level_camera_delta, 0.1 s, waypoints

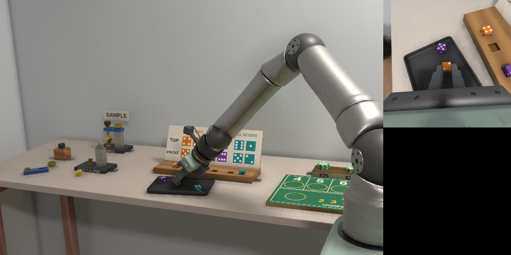R -66 549 1560, -57 71 42, 60 0 80, 17. Base. Camera 1374, -1 24 97, 100 5 0

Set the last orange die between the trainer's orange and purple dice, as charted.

R500496500491506504483 B501500500
